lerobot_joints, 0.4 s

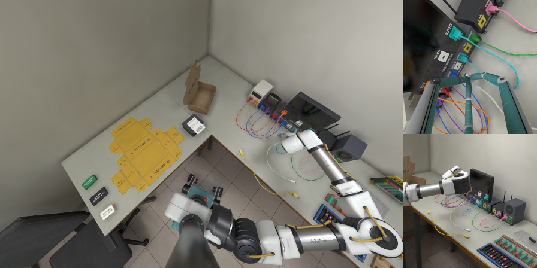R joints 129 61 -122 106 -118 65 73, 692 -363 98, 62 -24 -75, -70 26 -66, 4, tips 0 -5 196, 11 2 198, -10 2 198. Torso joints 232. Base. Camera 163 15 929, 34 16 -93, 42 -91 -1
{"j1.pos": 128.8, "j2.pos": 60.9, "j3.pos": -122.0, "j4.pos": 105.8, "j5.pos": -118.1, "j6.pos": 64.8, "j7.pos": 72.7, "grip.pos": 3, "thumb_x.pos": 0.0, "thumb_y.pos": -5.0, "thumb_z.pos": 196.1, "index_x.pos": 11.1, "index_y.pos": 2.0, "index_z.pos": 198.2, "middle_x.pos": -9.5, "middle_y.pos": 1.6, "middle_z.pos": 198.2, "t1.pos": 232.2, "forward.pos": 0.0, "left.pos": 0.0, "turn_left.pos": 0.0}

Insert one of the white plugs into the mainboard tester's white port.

{"j1.pos": 121.5, "j2.pos": 55.6, "j3.pos": -122.5, "j4.pos": 96.3, "j5.pos": -120.8, "j6.pos": 57.7, "j7.pos": 74.4, "grip.pos": 0, "thumb_x.pos": 0.0, "thumb_y.pos": -3.2, "thumb_z.pos": 196.0, "index_x.pos": -1.9, "index_y.pos": -0.3, "index_z.pos": 193.4, "middle_x.pos": 3.4, "middle_y.pos": -1.3, "middle_z.pos": 193.9, "t1.pos": 233.6, "forward.pos": 0.1, "left.pos": 0.1, "turn_left.pos": 0.0}
